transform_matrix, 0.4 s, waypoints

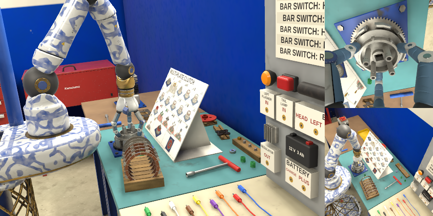R 352 127 868, -4 3 -100, -71 70 5, 76, tips 0 -48 146, 39 23 146, -40 23 146. Base. Camera 131 -1246 1355, 25 93 -28, 96 -28 -9
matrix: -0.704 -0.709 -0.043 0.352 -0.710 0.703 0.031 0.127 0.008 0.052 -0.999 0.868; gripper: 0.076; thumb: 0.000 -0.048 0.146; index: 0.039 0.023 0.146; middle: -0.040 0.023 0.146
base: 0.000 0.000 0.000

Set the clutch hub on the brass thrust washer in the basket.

matrix: -0.704 -0.709 -0.041 0.352 -0.710 0.704 0.031 0.127 0.007 0.051 -0.999 0.856; gripper: 0.062; thumb: 0.000 -0.028 0.142; index: 0.019 0.011 0.141; middle: -0.018 0.008 0.140
